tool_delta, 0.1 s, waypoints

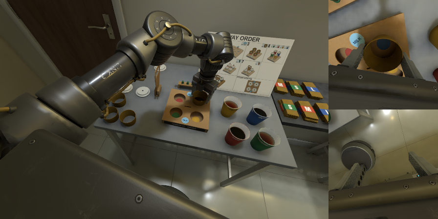R 578 318 -5, 0 100 0, 92 0 -39, 110. L 188 513 476, 0 100 0, 70 1 -71, 79. Base. Head 23 53. Camera 1378, 0 79 61, 100 0 0

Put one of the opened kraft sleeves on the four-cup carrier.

R500500500 L500501501499500501521 E497500
